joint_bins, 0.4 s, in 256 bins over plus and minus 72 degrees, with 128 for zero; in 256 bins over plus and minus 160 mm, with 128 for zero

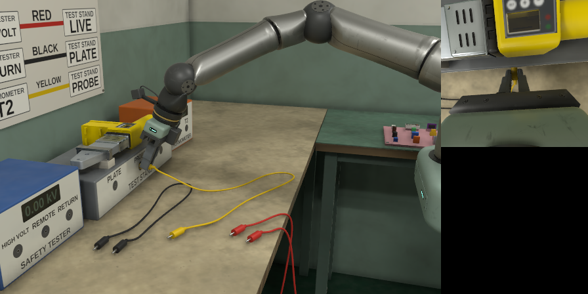R joints -155 -70 -121 76 -79 49 49, 755 80 57, 40 4 -92, 2 -100 -3, 13. Torso joints 481. Base. Camera 280 1060 439, 27 -91 -30, -96 -28 0

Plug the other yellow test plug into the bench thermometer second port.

129 130 129 130 129 129 128 69 128 128 128 128
